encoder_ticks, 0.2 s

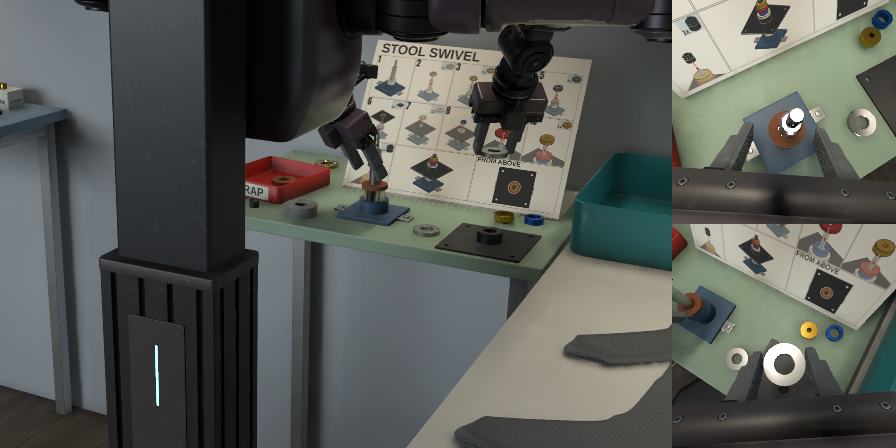R joints 95 77 -103 124 -52 -10 -80, 484 -232 155, 44 28 -85, 54 -84 0, 45. L joints 84 30 -103 110 -51 -31 -55, 486 -11 88, 43 -29 -85, -57 -82 -1, 65. Torso joints 735. Base. Camera -1122 -642 560, 87 37 -32, 40 -92 3
3125,2922,878,3455,1462,1929,1135,45,3002,2386,879,3295,1463,1691,1427,65,735,0,0,2048

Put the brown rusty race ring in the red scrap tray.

3125,2923,879,3458,1461,1928,1137,36,2985,2364,870,3252,1503,1701,1382,65,735,0,0,2048
